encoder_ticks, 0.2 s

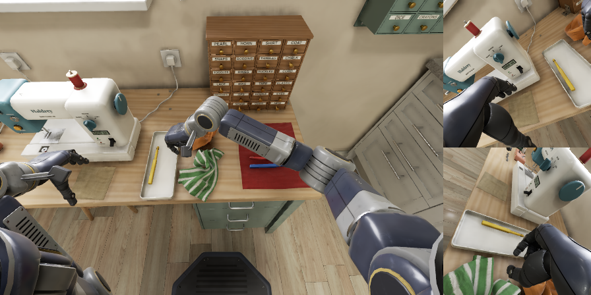R joints 3 55 -68 76 56 -63 -9, 468 136 350, -1 -1 -100, 33 94 -1, 9, tips 15 29 124, 15 64 125, 7 43 74, -10 40 66, -22 39 60. L joints 85 19 -38 131 34 -109 -14, 330 380 430, 0 0 -100, -98 -17 0, 96, tips 15 12 123, 21 -106 124, 4 -106 125, -13 -107 122, -28 -104 102. Torso joints 586. Base. Head 0 55. Camera 105 1 904, 57 0 -82, 0 -100 0
2088,2679,1273,2915,2689,1330,1946,9,15,29,124,15,64,125,7,43,74,-10,40,66,-22,39,60,3018,2262,1617,3534,2433,812,1889,96,15,12,123,21,-106,124,4,-106,125,-13,-107,122,-28,-104,102,586,0,0,2048,2048,2674

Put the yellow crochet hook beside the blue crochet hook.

1973,2716,1298,2779,2757,1366,1840,9,15,29,124,15,65,125,7,43,74,-10,41,65,-21,39,60,3019,2260,1616,3533,2433,813,1887,96,15,12,123,21,-106,124,4,-106,125,-13,-107,122,-28,-104,102,587,0,0,2048,2049,2674
